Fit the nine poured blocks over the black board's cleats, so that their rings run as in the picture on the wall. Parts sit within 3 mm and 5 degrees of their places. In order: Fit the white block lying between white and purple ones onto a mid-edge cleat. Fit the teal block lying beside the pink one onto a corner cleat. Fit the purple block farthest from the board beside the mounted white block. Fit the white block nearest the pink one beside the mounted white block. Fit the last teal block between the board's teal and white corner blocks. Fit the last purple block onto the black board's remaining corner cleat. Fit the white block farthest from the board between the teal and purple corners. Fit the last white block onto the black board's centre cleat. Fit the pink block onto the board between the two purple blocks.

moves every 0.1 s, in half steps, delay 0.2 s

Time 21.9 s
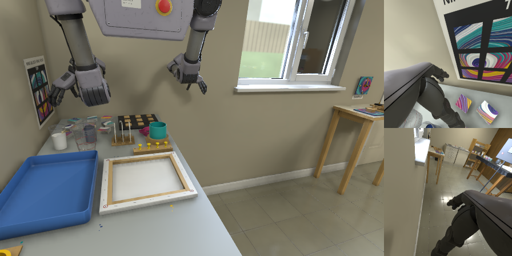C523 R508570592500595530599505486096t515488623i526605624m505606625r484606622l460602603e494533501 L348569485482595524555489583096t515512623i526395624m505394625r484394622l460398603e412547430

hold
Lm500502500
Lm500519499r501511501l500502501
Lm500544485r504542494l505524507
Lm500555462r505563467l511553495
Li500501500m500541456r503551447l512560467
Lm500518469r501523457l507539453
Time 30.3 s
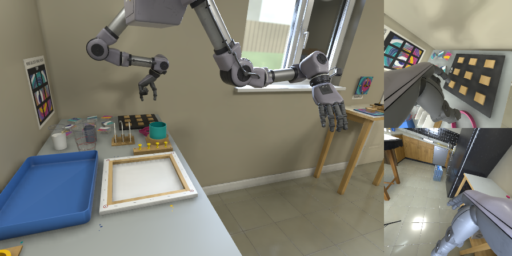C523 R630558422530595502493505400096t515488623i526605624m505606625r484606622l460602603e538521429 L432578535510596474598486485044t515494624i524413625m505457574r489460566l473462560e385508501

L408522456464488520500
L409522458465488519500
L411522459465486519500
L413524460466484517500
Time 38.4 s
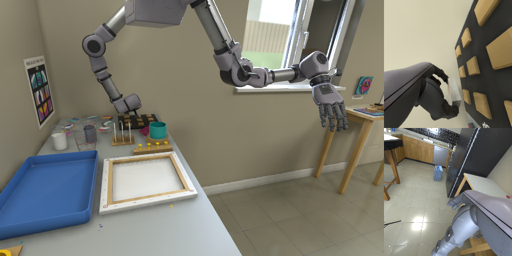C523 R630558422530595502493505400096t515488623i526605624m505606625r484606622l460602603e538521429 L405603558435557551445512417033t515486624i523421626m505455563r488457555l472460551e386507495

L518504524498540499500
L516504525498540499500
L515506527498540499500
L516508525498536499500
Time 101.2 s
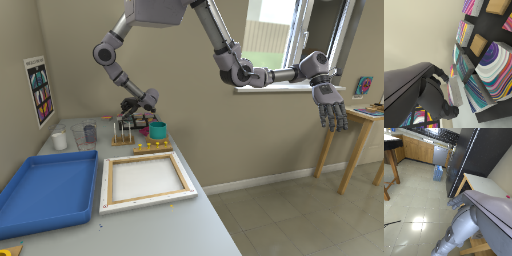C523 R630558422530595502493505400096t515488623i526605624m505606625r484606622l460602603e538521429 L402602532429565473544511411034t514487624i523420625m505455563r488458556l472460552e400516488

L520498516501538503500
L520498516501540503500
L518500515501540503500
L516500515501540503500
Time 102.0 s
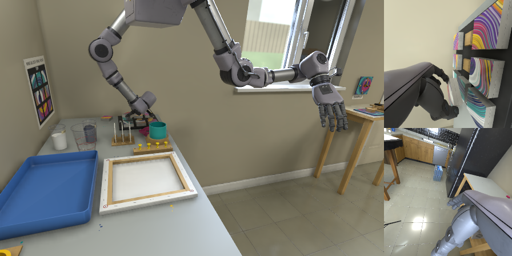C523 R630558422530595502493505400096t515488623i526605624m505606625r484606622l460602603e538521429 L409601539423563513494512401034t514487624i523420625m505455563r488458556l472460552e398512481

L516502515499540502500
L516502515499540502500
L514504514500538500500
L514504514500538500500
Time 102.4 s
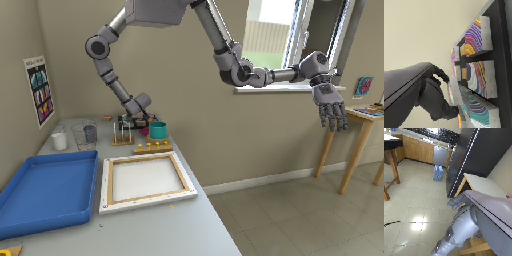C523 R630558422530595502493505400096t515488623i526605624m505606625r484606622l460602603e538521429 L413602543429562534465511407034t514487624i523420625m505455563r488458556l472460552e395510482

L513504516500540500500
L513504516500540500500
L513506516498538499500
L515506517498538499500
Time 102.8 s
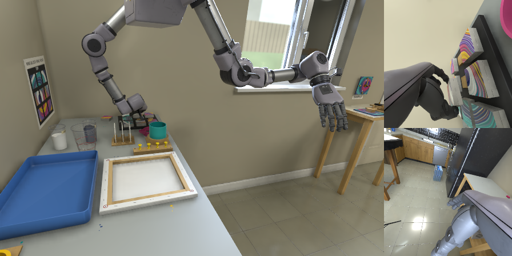C523 R630558422530595502493505400096t515488623i526605624m505606625r484606622l460602603e538521429 L416603547441561552441511420034t514487624i523420625m505455563r488458556l472460552e390507486

L511508515498536499500
L509508514500532500500t503486498r500499499l500499499
L508510512500524500500
L505512508500518500500
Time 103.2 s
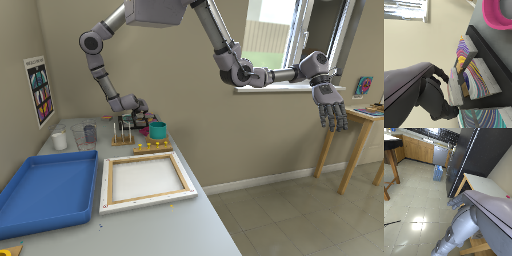C523 R630558422530595502493505400096t515488623i526605624m505606625r484606622l460602603e538521429 L420604551457561566422510439034t515487624i523420625m505455563r488457556l472460551e385505492

L502508505499510497500
hold
L500500500
hold
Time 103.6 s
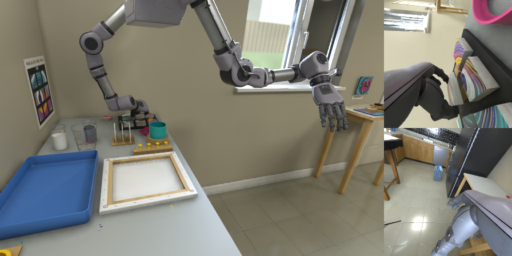C523 R630558422530595502493505400096t515488623i526605624m505606625r484606622l460602603e538521429 L420606552461562568418511444034t515487624i523420625m505455563r488457555l472459551e384505496

hold
hold
L499504502
L496510505500498500500
L496516505
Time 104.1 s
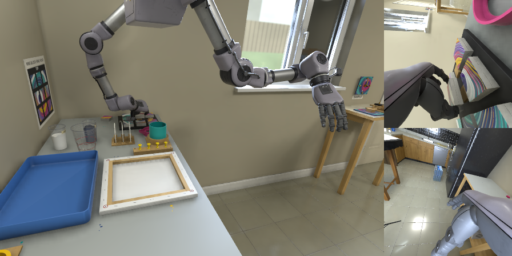C523 R630558422530595502493505400096t515488623i526605624m505606625r484606622l460602603e538521429 L420606552461562568418511444034t515487624i523420625m505455563r488457555l472459551e384506496

L497518501
L498518499
L500518500
L500514500
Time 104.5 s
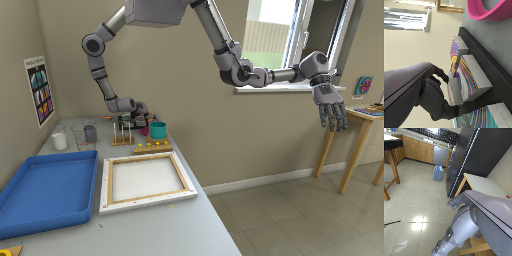C523 R630558422530595502493505400096t515488623i526605624m505606625r484606622l460602603e538521429 L420610552461562568419511443034t515487624i523420625m505455563r488457555l472459551e386508497

L500510500
L500506500
hold
hold
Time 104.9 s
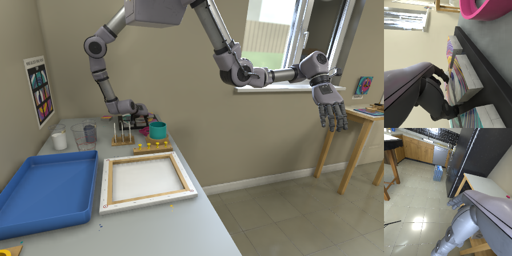C523 R630558422530595502493505400096t515488623i526605624m505606625r484606622l460602603e538521429 L420612552461562568419511443034t515487624i523420625m505455563r488457555l472459551e388510497

hold
L500502500t500493499i499507499
Lt501500500i500501500
Lt500501500i500499500
L500498500
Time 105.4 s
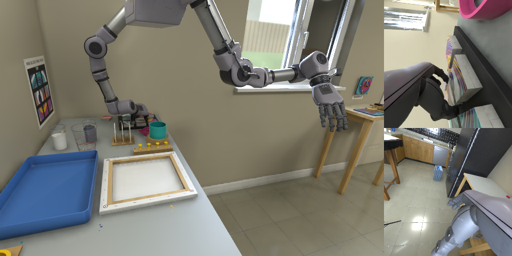C523 R630558422530595502493505400096t515488623i526605624m505606625r484606622l460602603e538521429 L420612552461562568419511443035t514488624i523420625m505455563r488457555l472459551e388510497

L500496500t501501500i500499500
L498490499i500499500
L497482501500498500500t500503500i500497500
L493472502500494500500t500503500
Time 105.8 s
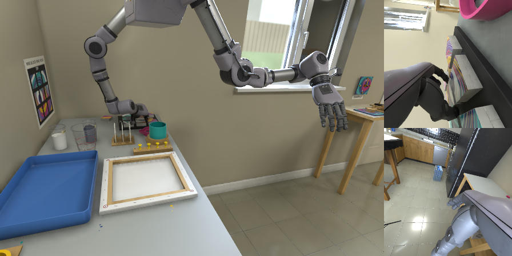C523 R630558422530595502493505400096t515488623i526605624m505606625r484606622l460602603e538521429 L420611552461562568419511443037t515489624i524418626m505455563r488457555l472459551e387509497

L482466502500486500500m500501502r500501502l500501502
L469462503500478500500m500501505r500502505l500501504
L457466505500470500500m500502507r500501505l500501504
L450472507500464500500m500501507r500501505l500501505
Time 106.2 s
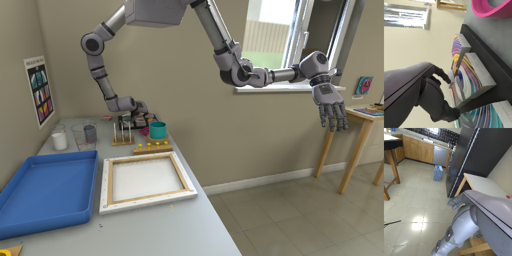C523 R630558422530595502493505400096t515488623i526605624m505606625r484606622l460602603e538521429 L417606552456562565423511438041t515492624i524416626m505456564r488457556l472460552e384505495

L448480508500462500500m500500506r500501505l500501504
L448486508500462500500m500499504r500501505l500501504
L445490509500460500500r500501504l500501502
L443494508501460498500
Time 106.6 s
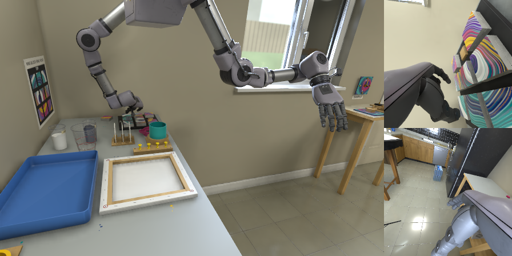C523 R630558422530595502493505400096t515488623i526605624m505606625r484606622l460602603e538521429 L406600553442563552440510420041t515492624i524416626m505457572r489459563l473461557e382502493

L445496509501460498500m500500501l500501501
L443498510500460500500
L445500509500460500500
L445502509500460500500
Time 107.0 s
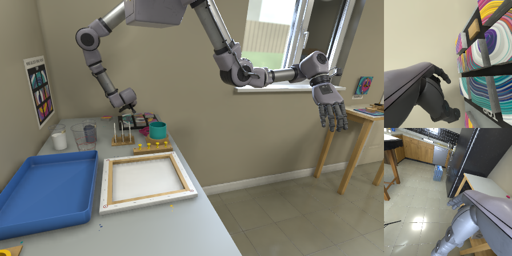C523 R630558422530595502493505400096t515488623i526605624m505606625r484606622l460602603e538521429 L393599555430564531469511406041t515492624i524416626m505457574r489460566l473463560e382502494

L445504509500460500500
L443506510500460500500
L443508510500460500500
L444510511500462500500
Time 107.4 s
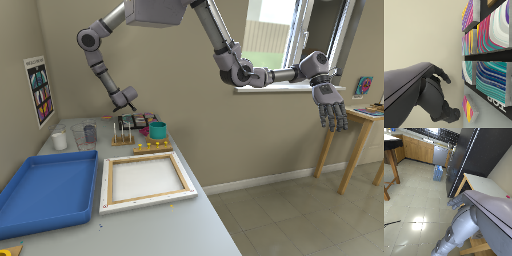C523 R630558422530595502493505400096t515488623i526605624m505606625r484606622l460602603e538521429 L382600555425565512493510401041t515492624i524416626m505457574r489460566l473463560e381503499

L449512510500464500500
L454512508500470500500
L466516506500476500500
L474516505500482500500
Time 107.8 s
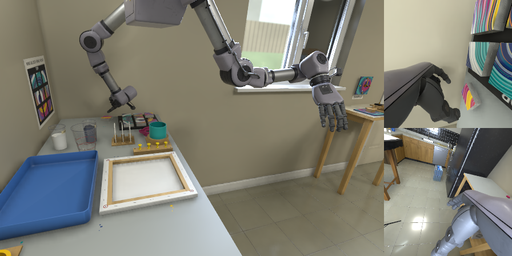C523 R630558422530595502493505400096t515488623i526605624m505606625r484606622l460602603e538521429 L370602557425565491521510403041t515492624i524416626m505457574r489460566l473463560e381504506

L488512504
hold
L501500498500500500500
hold
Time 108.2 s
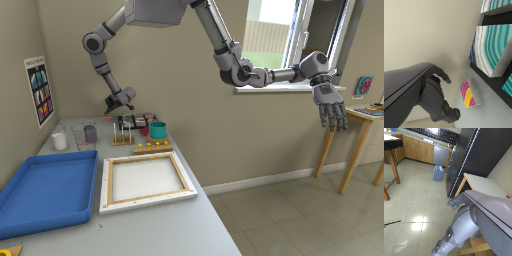C523 R630558422530595502493505400096t515488623i526605624m505606625r484606622l460602603e538521429 L367605557426565484529510405041t515492624i524416626m505457574r489460566l473463560e382505509

L500502500t500502500i500498500
L498518499
L498534499501500498500
L501542498i500499500
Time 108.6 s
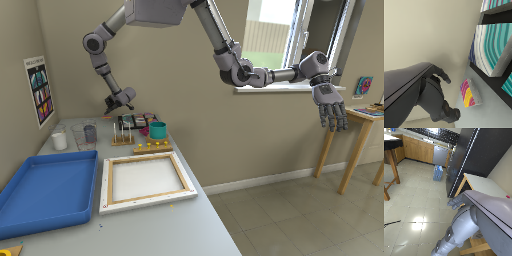C523 R630558422530595502493505400096t515488623i526605624m505606625r484606622l460602603e538521429 L367606557426565484529510405043t515493624i524414626m505457574r489460566l473463560e382506509

L500538500
L500530500
L500520500
hold
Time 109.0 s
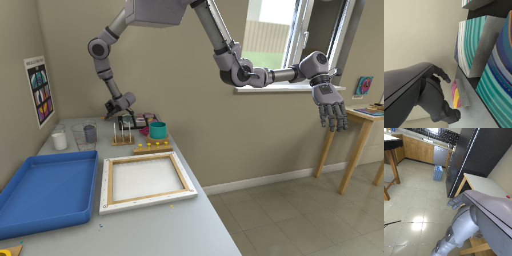C523 R630558422530595502493505400096t515488623i526605624m505606625r484606622l460602603e538521429 L367614557426566485529510405044t515494624i524414626m505457574r489460566l473463560e388512509

hold
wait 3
L500502500t500496500i500504500
Lt500493500i499507500
L500504500t500490500i500505500
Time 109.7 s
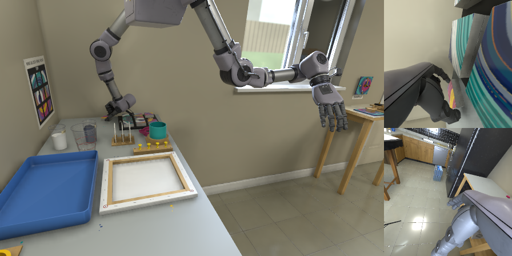C523 R630558422530595502493505400096t515488623i526605624m505606625r484606622l460602603e538521429 L367615557426566485529510405043t515493624i524414626m505457574r489460566l473463560e389513509

Lt500496500i500505500
L500502500t500500501i500503500
L500502500t501495500i500509499m500500498r500500498l500500498
L500498500t501488499i499513498m500500497r500500497
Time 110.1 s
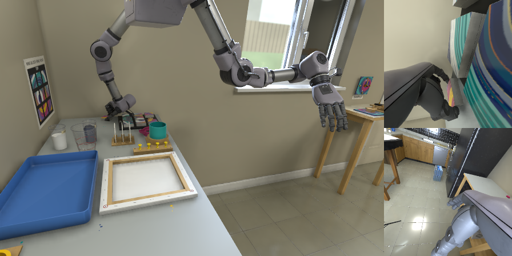C523 R630558422530595502493505400096t515488623i526605624m505606625r484606622l460602603e538521429 L367615557426566485529510405036t515489624i524419626m505457574r489460566l473463560e389513509

L500492500t501486498i499513498m500500497l500500497
L504480501500502500500t501484498i499514498m500500497r500500497
L509472499500506500500i499515498m500500497r500500497l500500498
L524464499500512500500t502485499m500500497l500500498
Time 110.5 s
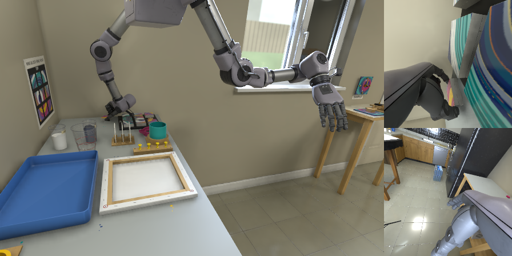C523 R630558422530595502493505400096t515488623i526605624m505606625r484606622l460602603e538521429 L367614557426566485529510405034t514487624i523421625m505457571r489460563l473463557e388512509

L541462499500520500500m500500497r500500497l500500498
L560464500500530500500
L569470499500538500500t503485498m500500497r500499497l500499498
L575476499500540500500
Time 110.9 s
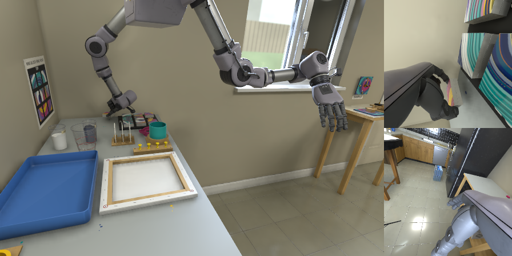C523 R630558422530595502493505400096t515488623i526605624m505606625r484606622l460602603e538521429 L375606557425566495516510402034t514487624i523421625m505457567r489460559l473463555e384507505

L577484500500540500500m500500497r500499498l500499498
L580490499500540500500
L578494498501540498500
L575496499501540498500m500499499r500499499l500499499
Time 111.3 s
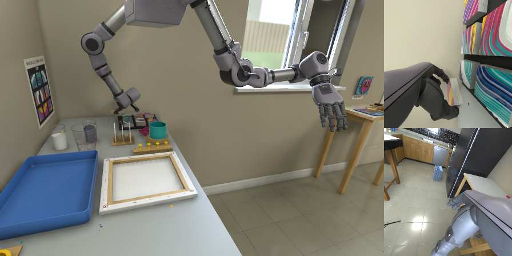C523 R630558422530595502493505400096t515488623i526605624m505606625r484606622l460602603e538521429 L389602558426566514491510401033t515487624i523421625m505457564r488459557l473462553e384506498

L575496499500542500500
L575498499500540500500
L575500499500540500500
L575502501500540500500
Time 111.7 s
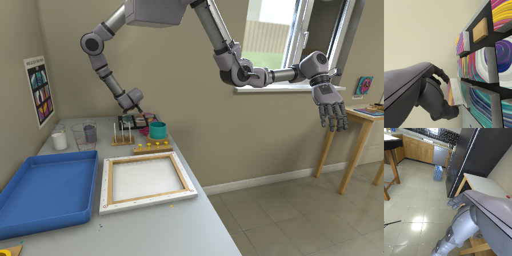C523 R630558422530595502493505400096t515488623i526605624m505606625r484606622l460602603e538521429 L406601558434566536460510409034t515487624i523421625m505456563r488458556l472461551e386507495

L573504500500540500500
L573508500501540498500
L573510500499540497500
L566510500498536499500
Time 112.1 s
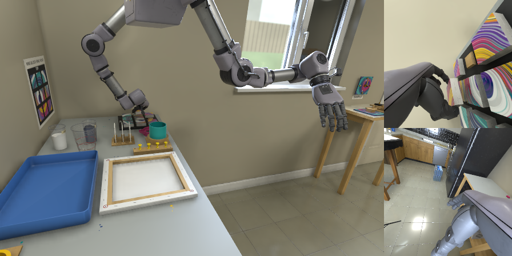C523 R630558422530595502493505400096t515488623i526605624m505606625r484606622l460602603e538521429 L420601558444565552439510421034t515487624i523421625m505456563r488458556l472461551e387508494

L558512501498532499500
L542516501500524500500
L532518501500518500500
L517512500
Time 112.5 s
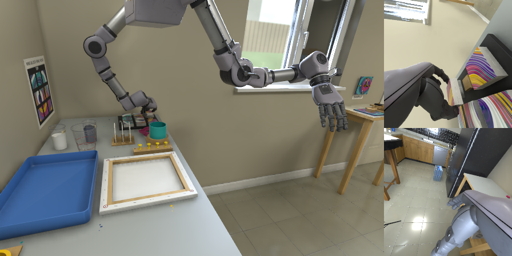C523 R630558422530595502493505400096t515488623i526605624m505606625r484606622l460602603e538521429 L434604558458565563422510438034t515487624i523421625m505456563r488458556l472461551e389510496

L504506500498504499500
hold
hold
L500510500
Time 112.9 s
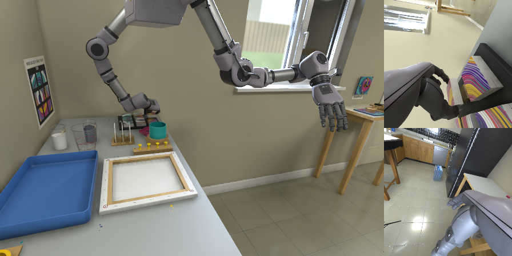C523 R630558422530595502493505400096t515488623i526605624m505606625r484606622l460602603e538521429 L437606559462565565418510443034t515487624i523421625m505456563r488458556l472461551e389511497

L500520500
L500524500
L499522497
L499518497
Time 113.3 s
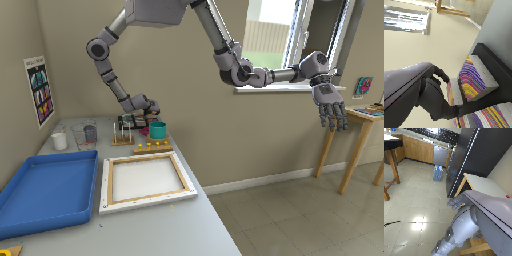C523 R630558422530595502493505400096t515488623i526605624m505606625r484606622l460602603e538521429 L437609559462566565418510443034t515487624i523421625m505456563r488458556l472461551e391513498

L500514500
hold
hold
L500500500
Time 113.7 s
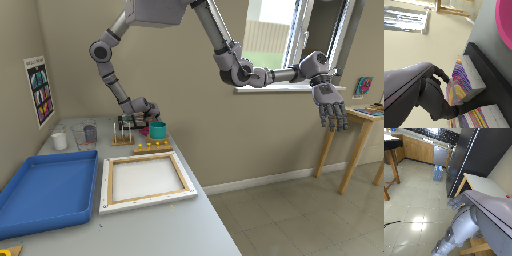C523 R630558422530595502493505400096t515488623i526605624m505606625r484606622l460602603e538521429 L437612558462566565419510443034t515487624i523421625m505456563r488458556l472461551e393514499

hold
Lt502489499i499511499l500499499
Lt501496500i500504500l500499500
L500502500t500501500i500499500l500501500
Ll500501501
L500500500t500501500
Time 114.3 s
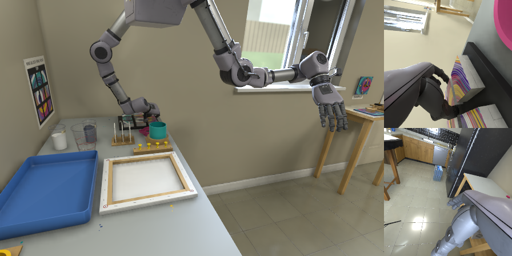C523 R630558422530595502493505400096t515488623i526605624m505606625r484606622l460602603e538521429 L437612558462566565418510443036t515488624i524420626m505456563r488458556l472460551e393514499

L500494500t500501500i500499500
L500490500t500503500i500497500
L500482500501502498500t500503500
L503474499m500500502r500501502l500500501
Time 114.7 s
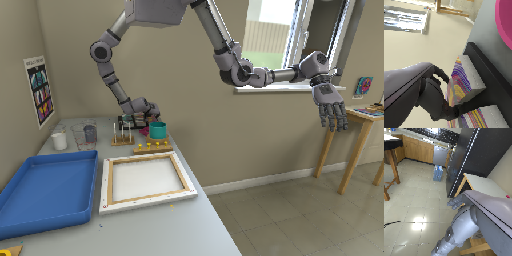C523 R630558422530595502493505400096t515488623i526605624m505606625r484606622l460602603e538521429 L437611558462566565418510443038t515490624i524418626m505456563r488458556l472461552e392514499

L508460495502502494500m500501505r500501504l500501503
L519446490502502490500m500500506r500502506l500501505
L530434484505504482500m500500506r500501506l500501505
L543430478507506477500t500499500m500500506r500501505l500501504
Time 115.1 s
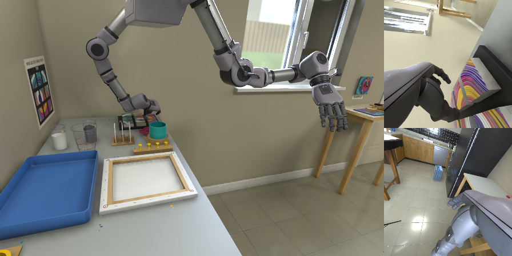C523 R630558422530595502493505400096t515488623i526605624m505606625r484606622l460602603e538521429 L439602557467567566418515444041t515492624i524416626m505456568r489459561l473462556e388510497

L553434473507508471500r500500504
L558442473507508466500m500500503l500500502
L558452473507508466500
L556460472506508468500m500500501
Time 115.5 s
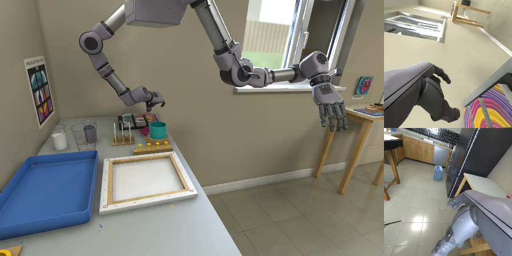C523 R630558422530595502493505400096t515488623i526605624m505606625r484606622l460602603e538521429 L451589552485569571421534449040t515492624i524416626m505456574r489460566l473462559e385505491

L551472473505508470500
L545482479504508474500
L536494484503506480500
L524504488503504486500
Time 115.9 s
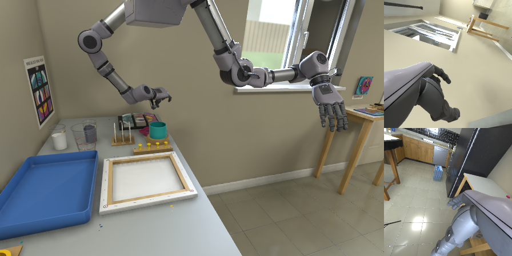C523 R630558422530595502493505400096t515488623i526605624m505606625r484606622l460602603e538521429 L461583547501568573426550454040t515491624i524416626m505456574r489460566l473462560e386505488

L514506492
L504504500499502497500
hold
hold
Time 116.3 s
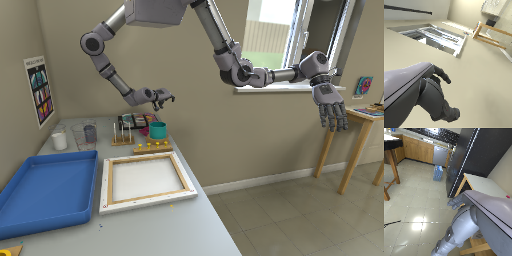C523 R630558422530595502493505400096t515488623i526605624m505606625r484606622l460602603e538521429 L464584546506567574429555456040t515491624i524416626m505456574r489460566l473462560e388507488

hold
hold
hold
hold
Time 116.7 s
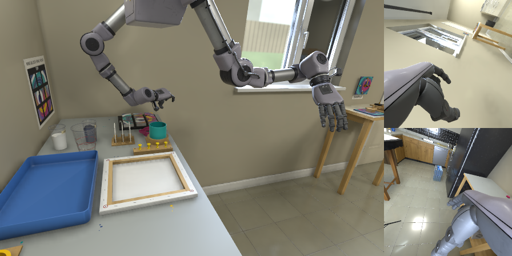C523 R630558422530595502493505400096t515488623i526605624m505606625r484606622l460602603e538521429 L464584546507567574429555456040t515491624i524416626m505456574r489460566l473462560e388507488

hold
hold
hold
hold
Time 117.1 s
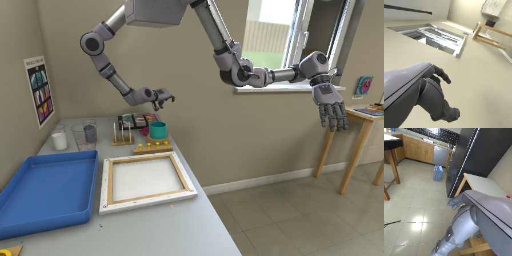C523 R630558422530595502493505400096t515488623i526605624m505606625r484606622l460602603e538521429 L464584546507567574429555456040t515491624i524416626m505456574r489460566l473462560e388506488

done
